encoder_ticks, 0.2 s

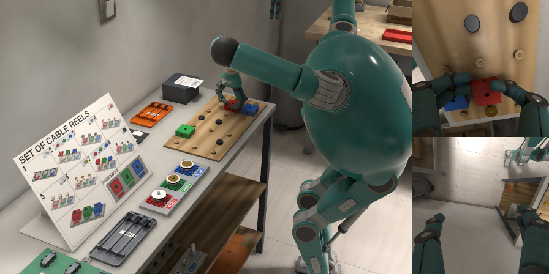R joints -61 99 115 97 110 -115 -75, 335 -508 275, 0 0 -100, 0 100 0, 126, tips 0 -75 146, 12 74 147, -12 74 147. L joints 135 36 -101 102 -74 67 62, 432 -35 39, 1 0 -100, 89 -45 0, 30, tips 0 24 130, 12 -23 131, -12 -22 131. Torso joints 375. Base. Camera 58 1808 1058, 21 -82 -53, -97 -25 0
1356,3170,3358,3153,3300,739,1190,126,0,-75,146,12,74,147,-12,74,147,3579,2455,904,3211,1208,2811,2753,30,0,24,130,12,-23,131,-12,-22,131,375,0,0,2048

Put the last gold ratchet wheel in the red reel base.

1356,3170,3358,3153,3301,740,1190,126,0,-75,146,12,74,147,-12,74,147,3582,2359,927,3130,1222,2824,2773,30,0,24,130,12,-23,131,-12,-23,131,375,0,0,2048
